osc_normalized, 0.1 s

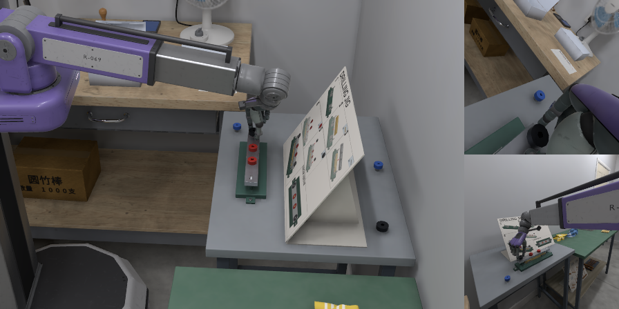R 654 -20 907, 1 0 -100, -28 96 -1, 16, tips 15 23 122, 15 71 123, 6 37 86, -8 32 79, -18 32 70. Base. Camera 510 -1499 1844, 5 82 -57, 100 -5 1

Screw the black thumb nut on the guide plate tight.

[0.003, 0.000, 0.002, -0.001, 0.000, 0.247, 0.78, 0.000, 0.006, 0.000, 0.000, -0.016, 0.000, 0.000, 0.000, 0.000, 0.000, 0.000, 0.000, 0.000, 0.000, 0.000, 0.000, 0.000, 0.000]
